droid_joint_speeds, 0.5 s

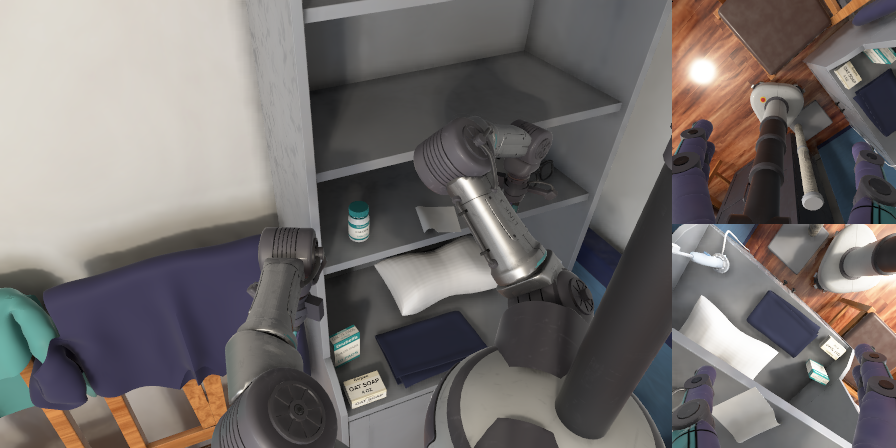R joints 133 11 -91 114 -128 68 -28, 109 -452 1197, 0 0 -100, 0 100 0, 83, tips 0 -50 96, 8 49 97, -8 49 97. L joints 122 3 76 77 124 86 -21, 325 -29 1230, 0 0 -100, 0 -100 0, 83, tips 0 50 96, 8 -49 97, -8 -49 97. Torso joints 497. Camera 78 325 1798, 35 -68 -64, -90 -42 -4

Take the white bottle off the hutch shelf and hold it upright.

[0.00, 0.00, 0.00, -0.01, 0.00, 0.00, 0.01, 0.00, 0.000, 0.000, 0.000, 0.000, 0.000, 0.000, 0.000, 0.000, 0.000, 0.00, 0.00, 0.01, -0.01, 0.00, 0.01, 0.00, 0.00, 0.000, 0.000, 0.000, 0.000, 0.000, 0.000, 0.000, 0.000, 0.000, -0.087]
